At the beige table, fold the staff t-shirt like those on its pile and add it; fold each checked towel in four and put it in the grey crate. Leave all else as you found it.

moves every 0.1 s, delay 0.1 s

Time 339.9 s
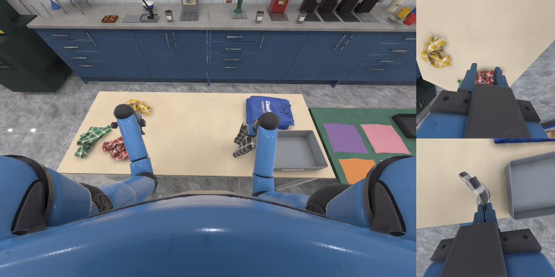C562 R559670343500596528600499502008e555652257 L402678356488597521514523404040e436648273 E500562

hold
hold
hold
hold
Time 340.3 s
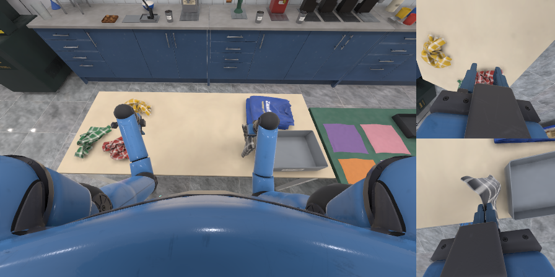C562 R560670343501596528600499502008e555652257 L402678356488597521514523404040e436648273 E500562

R506504500498500500500
R513508500496500500500
R520512500494500500500
R526515499493500500500
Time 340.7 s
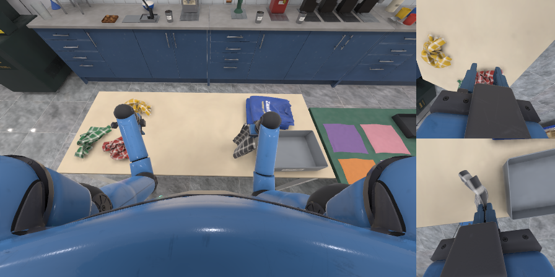C562 R563672343500597523600499502008e556652258 L402678356488597521514523404040e436648273 E500562

R529516499494500500500
R530515499495500500500
R530514499496500500500
R530514499496500500500
